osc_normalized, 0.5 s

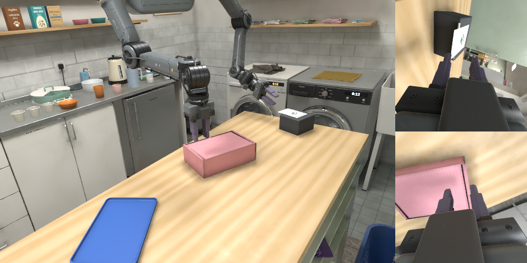R 520 -103 153, -1 0 -100, 1 -100 0, 34. L 287 452 119, 93 10 -34, 34 4 94, 36. Base. Camera 1306 -519 559, -81 42 -40, 48 88 -6

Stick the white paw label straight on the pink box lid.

[0.001, 0.000, -0.117, 0.000, 0.000, 0.000, 0.27, 0.000, 0.002, -0.113, 0.000, 0.000, 0.000, 0.23, 0.000, 0.000, 0.000]
